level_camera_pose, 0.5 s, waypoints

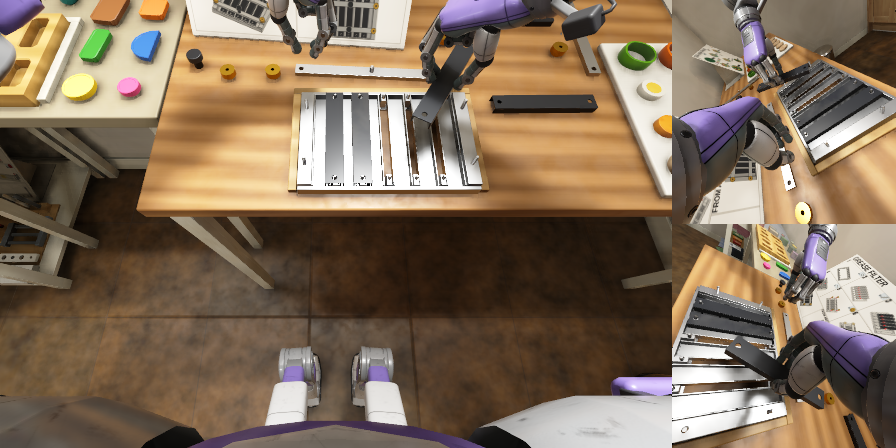R 166 346 372, 1 100 0, -86 1 51, 25, tips 15 26 124, 24 66 125, 7 66 125, -10 42 56. L -47 339 428, 0 100 0, -100 0 3, 12, tips 15 -34 124, 24 -60 125, 6 -60 125, -10 -40 66. Base. Head 0 69. Camera 436, 0 93 36, 100 0 0
R541587343501600500414501551025t500500500i500500500m500500500r500500500 L488585357500600500400500503012t500500500i500500500m500500500r500500500 B500500500 E500500

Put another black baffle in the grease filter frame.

R522592331500600500400500505010t502521494i498491498m499489496 Lt500500499m500501499r500501500
